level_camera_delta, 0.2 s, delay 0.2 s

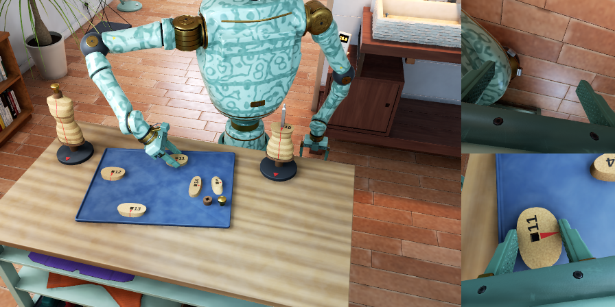R -192 1000 1146, 65 76 1, 1 0 -100, 54. L 411 1400 1615, 0 100 0, 98 0 -21, 110. Base. Camera 1862, 0 65 76, 100 0 0

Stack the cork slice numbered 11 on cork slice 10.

R501475500500500500494 L500500500 B500500500
